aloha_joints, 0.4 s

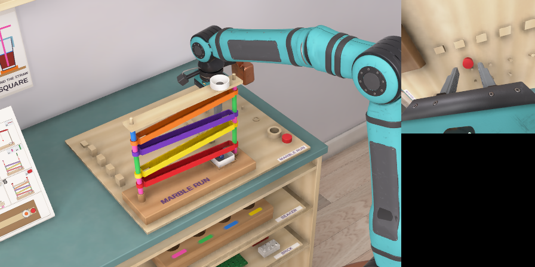R joints -6 6 104 0 70 102, 695 68 59, 0 0 -100, 99 -11 0, 44. Camera -530 1051 1209, 63 -48 -62, -63 -77 -4
[-0.107, 0.099, 1.814, -0.001, 1.229, 1.784, 0.40]

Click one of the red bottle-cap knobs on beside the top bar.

[-0.107, 0.112, 1.852, -0.001, 1.177, 1.783, 0.40]
